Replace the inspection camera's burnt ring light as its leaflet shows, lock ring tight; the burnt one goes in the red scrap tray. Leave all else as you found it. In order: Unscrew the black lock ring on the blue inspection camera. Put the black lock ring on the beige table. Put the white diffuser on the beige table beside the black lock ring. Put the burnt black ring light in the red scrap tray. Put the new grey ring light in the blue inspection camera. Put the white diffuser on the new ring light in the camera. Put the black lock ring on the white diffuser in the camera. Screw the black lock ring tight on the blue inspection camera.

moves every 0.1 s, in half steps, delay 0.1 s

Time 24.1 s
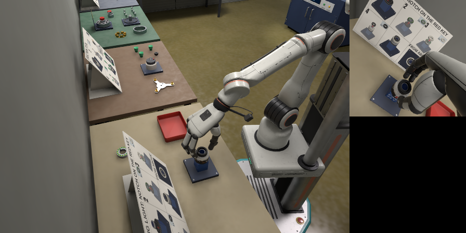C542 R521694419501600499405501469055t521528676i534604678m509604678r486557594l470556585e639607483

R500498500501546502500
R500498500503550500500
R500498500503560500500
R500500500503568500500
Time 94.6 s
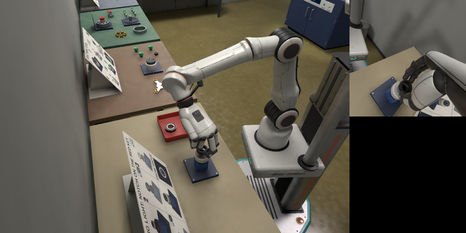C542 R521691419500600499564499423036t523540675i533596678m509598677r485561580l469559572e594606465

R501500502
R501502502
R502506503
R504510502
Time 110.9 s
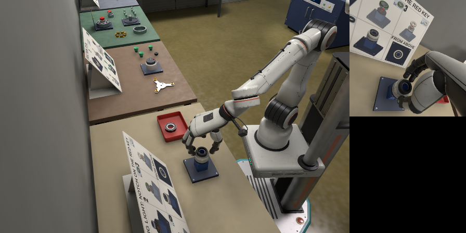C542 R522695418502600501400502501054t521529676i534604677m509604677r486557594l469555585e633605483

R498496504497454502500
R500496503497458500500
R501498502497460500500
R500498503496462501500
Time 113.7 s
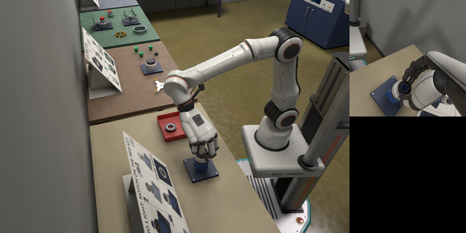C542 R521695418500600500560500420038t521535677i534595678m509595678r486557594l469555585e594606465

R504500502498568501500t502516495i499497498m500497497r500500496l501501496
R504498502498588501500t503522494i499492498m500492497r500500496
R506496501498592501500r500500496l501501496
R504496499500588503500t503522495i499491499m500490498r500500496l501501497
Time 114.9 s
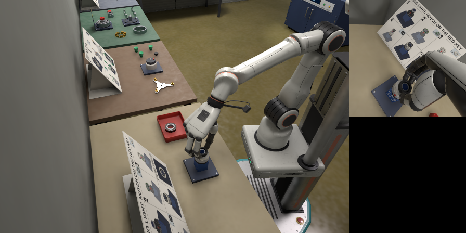C542 R521695418501600500420501440036t520538676i533596677m509595677r486559581l469559573e638606478

R502498499501540502500m499490496r499502499l500501499
R502498499501538502500
R502498499501540502500
R502498499503542500500
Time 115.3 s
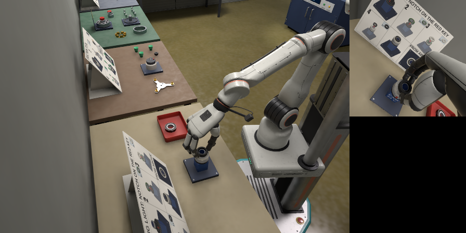C542 R522695418501600499407500463036t520538676i533596677m508595677r485560580l469560572e639607482

R502498499503546500500
R500498500503550500500
R500498500501558502500
R500498500503566500500
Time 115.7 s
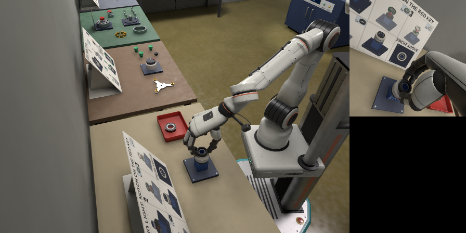C542 R522695418500600499400500505036t521538676i533596677m508596677r485560580l469560572e634606484

R499498498503572500500
R497498500502586499500
R498498501502596499500
R497498500503604498500
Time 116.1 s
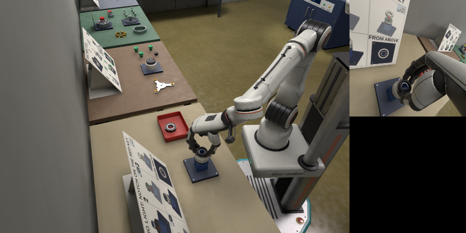C542 R522695418500600498417501556036t521538676i533596677m508595677r485560580l469560572e624603478

R497496500503606498500
R497498502503606498500
R497498502503606498500
R498496504502604496500
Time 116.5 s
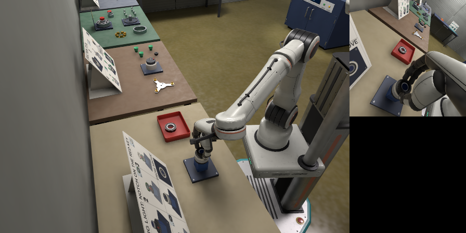C542 R522695418499600499482501598036t521538676i533596677m508595677r485560580l469560572e606604460

R498498504500604497500
R499498506500604497500
R501496504500604497500
R501498504499606498500
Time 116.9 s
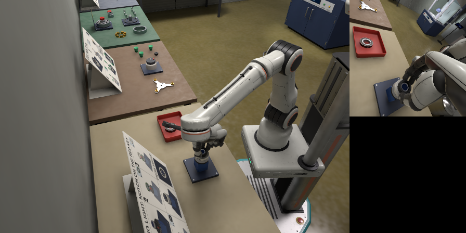C542 R521695418499600500566500575036t521538676i533596677m508595677r485560580l469560572e586611449

R501498504500602500500t501522494m501492497r500501499
R502496506499586498500
R504496505499560498500
R504496505499534498500
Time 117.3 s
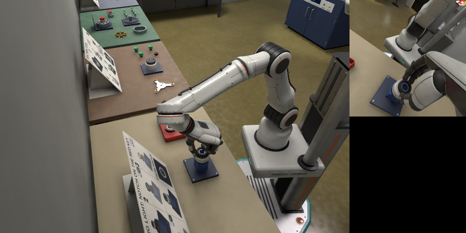C542 R521695418500600501596500526036t519538676i533595677m509595677r486561579l469560572e581612451

hold
hold
Rt503517496i499493499m500492498
R505496504500498500500t501507498i500498499m500497499
R504498502500496500500t500499500i500501500m500501500
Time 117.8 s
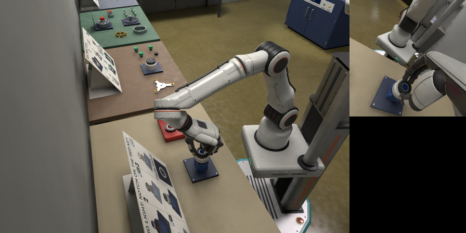C542 R521695418500600500599500517037t519538676i533595677m509595677r486561579l469560572e580612452

R504498502500492500500
R502498503499476498500t500499500i500502500m500502500
R502498503499454498500t500499500i500503500m500503500
R503500500500426500500t500495500i500506500m500506500r500499501l500499501
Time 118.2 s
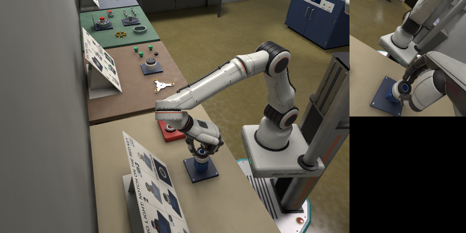C542 R521695418500600500595500531041t519535677i533597677m509597677r486561579l469560572e581612451

R503500500501408502500t501493500i500506500m500506500r500498506l501498505
R501498502501396502500r500498505l501496506
R502496503501396502500t501498500i500502501r500498509l501497508
R502498503501394502500t501500500m500501501l500499505
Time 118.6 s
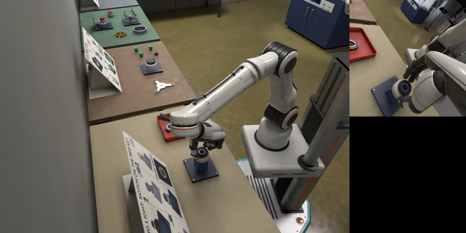C542 R521695418500600499561501579053t520529677i534603677m509603677r486559584l469557576e587610449

R501498502501396502500r500500505l501500504
R501496502501396502500r500500503l501500502
R503496500501392502500r500500503l501500502
R503496500501394502500r500500503l501500502
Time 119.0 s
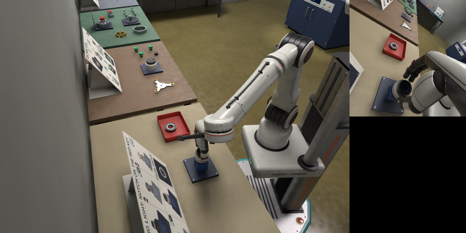C542 R521695418501600499486501599054t521528676i534604678m509604678r486558591l469556582e602605457

R501496502500398503500r500500502
R501498502498396501500l500500501
R504498502498398501500
R504496502497410502500
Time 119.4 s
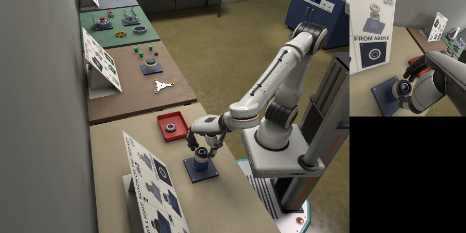C542 R521695418502600501414501550054t521528676i533604678m509604678r486558593l470556584e624603478

R501496502497420502500
R500498503497432502500
R501498502497442502500
R501496502497448502500
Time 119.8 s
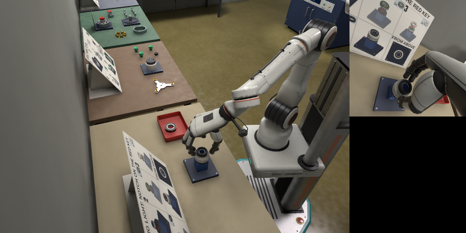C542 R522695418502600501400501500054t521528676i533604678m509604678r486558593l469556584e633605483

R500496503496454501500
R500498503496458501500
R500498503497460502500
R500498503497462502500
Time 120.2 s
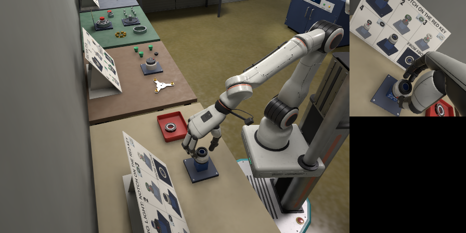C542 R522695418501600501407501464054t521528676i533604678m509604678r486558593l469556584e638606482

R498498501497460500500
R498498501497458500500
R498498501497456500500
R498498501497454500500
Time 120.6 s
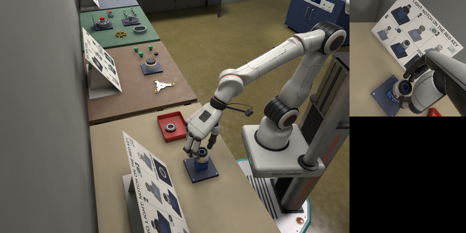C542 R522695418500600501422501437054t521528676i533604678m509604678r486558593l469556584e638606479

R498498501497452500500
R498500501499448498500
R498500501499442498500
R498500501499434498500
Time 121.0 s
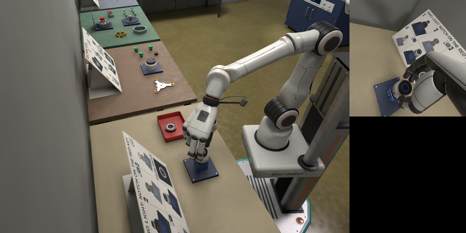C542 R522695418499600501455500411054t521528676i533604678m509604678r486558593l469556584e627603473

R500498503499424498500
R500498503498418497500
R498500501499410496500
R498502501500406497500
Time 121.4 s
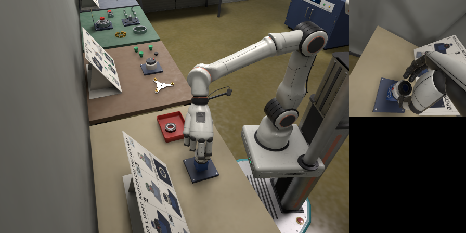C542 R522695418498600500504500400054t521528676i533604678m509604678r486558593l469556584e614603470

R498502501500420497500
R498500501501438494500
R500500500501464494500
R500500500502488496500
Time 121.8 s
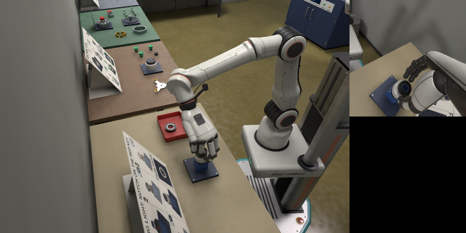C542 R521695418499600499560500420054t521528676i533604678m509604678r486558593l469556584e595605465

hold
hold
R501498502500502500500t500504500i500494500m500495500
Rt500510500i500489500m500489500
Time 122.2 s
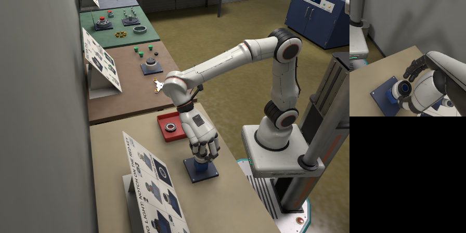C542 R521695418500600500564500424054t521528676i533604678m509604678r486558593l469556584e593606464

R501498502500504500500t500512500i500488500m500488500
R501498502500508500500t500509500i500493499m500494499
R501498502500524500500t501504499
R502500503500544500500t502516495i499492497m499492496r500500497l501500497
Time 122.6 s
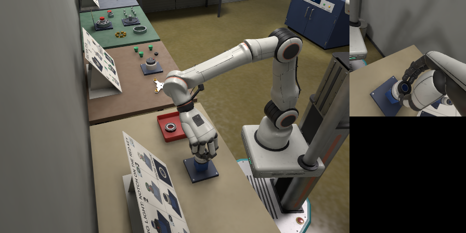C542 R521695418500600500562500421039t521535677i534594679m509595679r486558593l469556584e594606465

R504500502498568501500t503526492i498487496m499487495r500500496l501501496
R504498502500588503500t504530491i498485496m499485495r500500496
R502498503500592503500t504530491r500500496l501501496
R501498502500588503500t504530491r500500496
